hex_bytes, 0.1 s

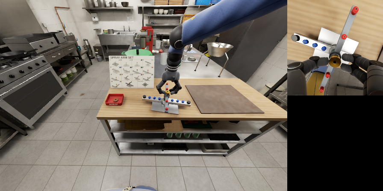R 167 429 527, 0 100 -1, 99 0 12, 32, tips 0 -28 158, 15 27 160, -15 26 160. Base. Camera 1410, 0 65 76, 100 0 0

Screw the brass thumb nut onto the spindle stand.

8008008007F07F75BECAD800800800800800800800800800800800800
